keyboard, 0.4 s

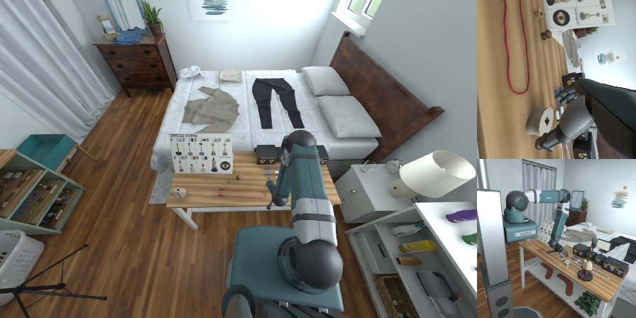R 233 958 445, 42 87 24, -46 -2 89, 83, tips 15 -3 124, 22 96 126, 4 96 125. Base. Head 7 55. Camera 1019, 0 81 58, 100 0 0

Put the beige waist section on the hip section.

> d9 f23 w4 i4 q6 l8 x1
